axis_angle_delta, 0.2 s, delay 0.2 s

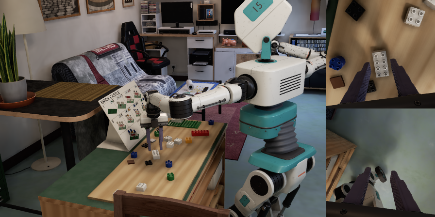R 280 -371 195, 0 0 -100, -63 -78 0, 44. L 348 469 58, 0 0 -100, -53 -85 0, 44. Base. Camera -897 1406 803, 74 -59 -33, -64 -77 -4

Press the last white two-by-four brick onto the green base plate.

left position: -0.4 0.4 -1.1; rotation: 0.07 0.10 0.99 0.5
base: 0.0 0.0 0.0
